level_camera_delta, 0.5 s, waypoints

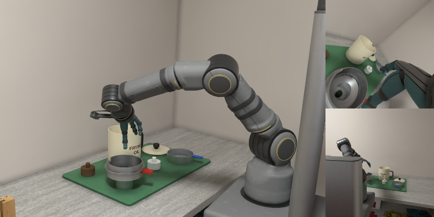R -88 372 1139, 12 98 17, 32 -20 93, 81, tips 13 -10 103, 18 89 104, 3 90 105. Base. Camera 560, 1 23 97, 100 -4 0

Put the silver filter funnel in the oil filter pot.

R465482421530473499500 B500500500
